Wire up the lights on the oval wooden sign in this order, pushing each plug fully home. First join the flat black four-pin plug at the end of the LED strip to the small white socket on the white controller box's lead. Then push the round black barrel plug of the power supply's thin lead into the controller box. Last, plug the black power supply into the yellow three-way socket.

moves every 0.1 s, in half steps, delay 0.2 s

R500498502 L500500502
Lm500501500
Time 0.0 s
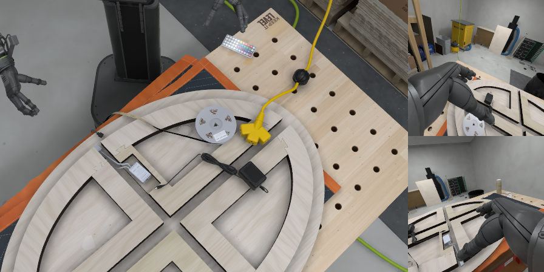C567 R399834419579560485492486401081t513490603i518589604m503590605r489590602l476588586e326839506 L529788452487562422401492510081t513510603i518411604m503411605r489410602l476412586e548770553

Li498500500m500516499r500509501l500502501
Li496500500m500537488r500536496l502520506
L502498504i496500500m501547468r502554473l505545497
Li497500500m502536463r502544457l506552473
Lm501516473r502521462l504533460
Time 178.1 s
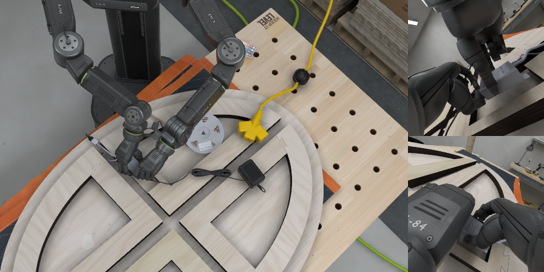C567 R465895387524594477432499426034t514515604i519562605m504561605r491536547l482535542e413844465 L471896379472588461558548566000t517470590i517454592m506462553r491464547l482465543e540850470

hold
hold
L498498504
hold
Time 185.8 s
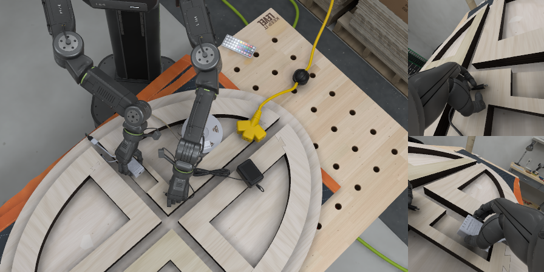C567 R465895387524594477432499426034t513515604i520562606m505561605r491536547l482535542e413844465 L494902366486599502515500599008t515475590i515446592m506464562r492466555l482467550e520845461

L494496504484538489500
L496498504484538489500
L496498504486534491500
L496498504492522494500
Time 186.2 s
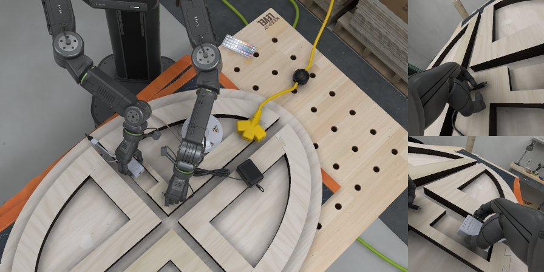C567 R465895387524594477432499426034t513515604i520562606m505561605r491536547l482535542e413844465 L494902365491600498530505595008t515475590i515446592m506464562r492466555l482467550e520846461

hold
hold
hold
hold
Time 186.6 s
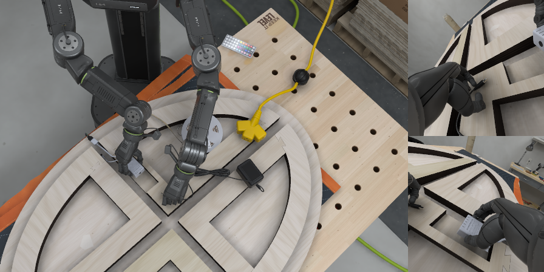C567 R465895387524594477432499426034t513515604i520562606m505561605r491536547l482535542e413844465 L494902365494600493544509589008t515475590i515446592m506464562r492466555l482467550e520847461

L492498506498504500500
L488498505498506500500t500498500i500503500
L488498505t500496500i501505500
L490496504t500496500
L494496502i501505500
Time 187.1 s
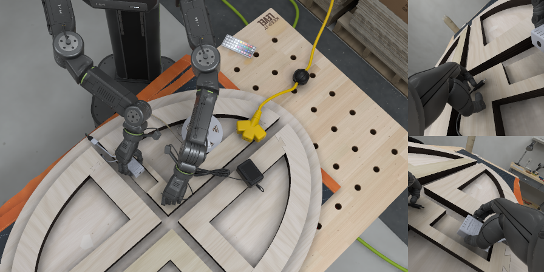C567 R465895387524594477432499426034t513515604i520562606m505561605r491536547l482535542e413844465 L493902365494600493546509588007t515475590i515446592m506464562r492466555l482467550e519848461

L494496502i500505500
Lt500498500i500505500
Lt500497500i501505499
Lt500501500i500501500
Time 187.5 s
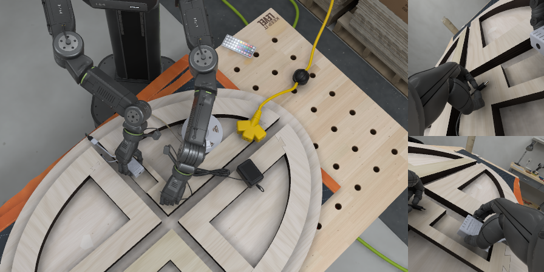C567 R465895387524594477432499427034t513515604i520562606m505561605r491536547l482535542e413844465 L492902364494600493547509588000t515471590i516452592m506464562r492466555l482467550e517848460

Lt501497497i501504497m500500499r500500499
L498498506t501492495i501507495m500500497r500500497l500500498
Lt501489494i502510494l501500498
Li502509494m500500497
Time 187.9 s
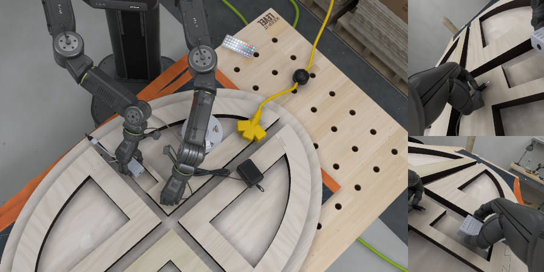C567 R465895387524594477432499426034t513515604i520562606m505561605r491536547l482535542e413844465 L492902364494600493547509588000t515471591i516455592m506464562r492466555l482467550e517848460

Li502510494m500500497r500500498l501499498
Ri499483495 L498494506t501489495r500500498
L498492506m500500497r500500498l500500498
L498490508r500500498l500500498
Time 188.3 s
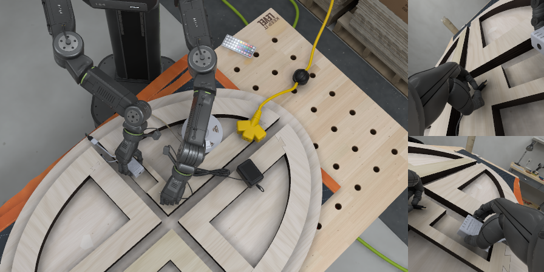C567 R465895387524594477432499426034t513515604i520562606m505561605r491536547l482535542e413844465 L492902364494600493547509588000t515470590i516455591m506464558r492466552l483467547e517848460

L500488508
L500490508t501489494m500500498r500500498l500500498
hold
hold
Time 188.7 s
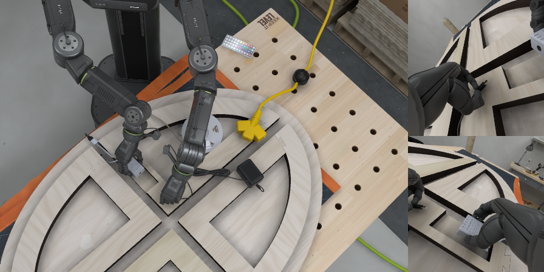C567 R465895387524594477432499427034t513515604i521562605m505561605r491536547l482535542e413844465 L492901364494600493547509588000t515470590i516455592m506464555r492466550l482466545e518847460

Lm500499499r500499499l500499499
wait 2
L498494508492502506500
L496490508483506511500r499499499
L494488510473508517500
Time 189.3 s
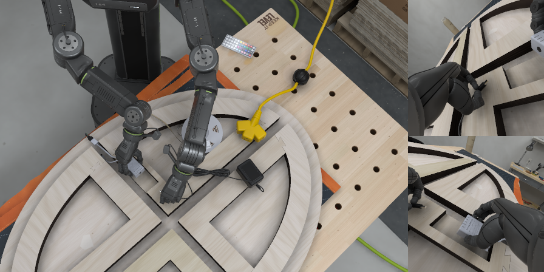C567 R465895387524594477432499427034t513515604i521562605m505561605r491536547l482535542e413844465 L492901364494600493547509588000t515470590i516455592m506463553r492465548l482465543e518847460

L492484510465510520500
L490482510461510524500
L487482511461510524500
L483484515461512520500
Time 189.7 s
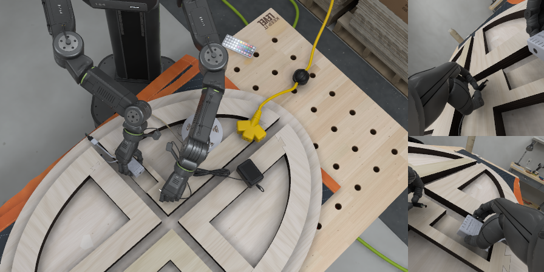C567 R465895387524594477432499426034t513515604i521562605m505561605r491536547l482535542e413844465 L491899365486597481549524584000t515470590i516455592m506463553r491464547l482465543e527849463

L477486519461512510500
L461486530464514496500e529516519
L446486542469514485500
L438488545473514479500
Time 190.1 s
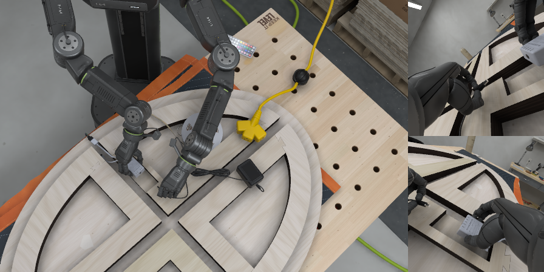C567 R465895387524594477432499426034t513515604i521562605m505561605r491536547l482535542e413844465 L488897365474588461550547573000t514470590i516455592m506463553r491464547l482465543e535856469

L440492543477512479500
L456496538485510485500
L473496531492506490500
L479500529
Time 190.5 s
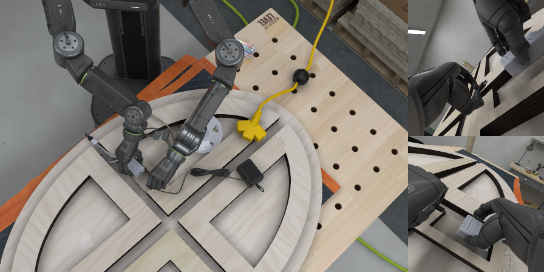C567 R465895387524594477432499427034t513515604i521562605m505561605r491536547l482535542e413844465 L480895371479583448560553560000t514470590i516455592m506463553r491464547l482465543e538848469

L481500525
L483500519
hold
Rt505533489i497484495 L494498508
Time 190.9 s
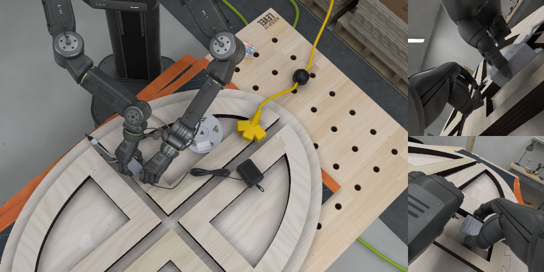C567 R465895387524594477432499426034t513515604i521562605m505561605r491536547l482535542e413844465 L476895375481582446564552556000t514470590i516455592m506463553r491464547l482465543e535835466

hold
hold
hold
hold
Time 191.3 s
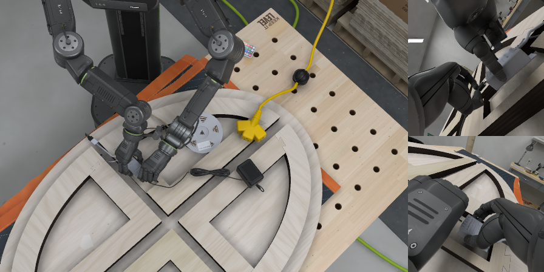C567 R465895387524594477432499426034t514515605i520562605m505561605r491536547l482535542e413844465 L475895376481582446564552556000t514470590i516455592m506463553r491464547l482465543e534834466

hold
L496498504494500504500
L496498504488500507500
Rt502533489 L496498506479502513500
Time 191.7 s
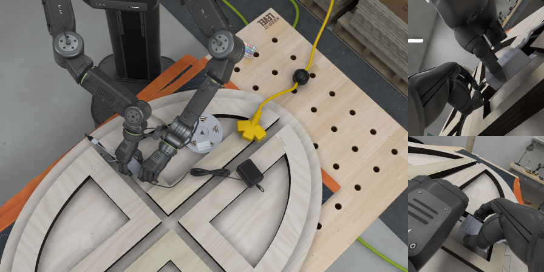C567 R465895387524594477432499426034t514515605i520562605m505561605r491536547l482535542e413844465 L475895376481582446564552556000t514470590i516455592m506463553r491464547l482465543e534834466

L498498506477504515500
L496498508481504511500
L494498508488502507500
L492498510
